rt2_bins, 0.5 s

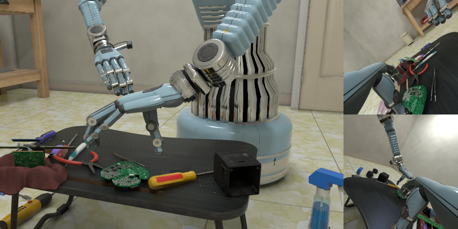R 536 -81 397, -6 28 -96, 60 78 18, 108, tips 16 23 126, 25 155 127, 7 155 127, -11 156 122, -28 156 103. L 746 134 335, 6 -6 -100, -56 82 -8, 108, tips 16 -23 126, 25 -155 127, 7 -155 127, -11 -156 122, -28 -156 103. Camera 1193 593 561, -77 -59 -25, -61 79 0

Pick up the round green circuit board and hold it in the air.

0 130 132 127 113 121 149 0 128 128 128 128 128 128 128 128 128 128 128 128 128 128 128 132 127 112 142 126 105 0 128 128 128 128 128 128 128 128 128 128 128 128 128 128 128
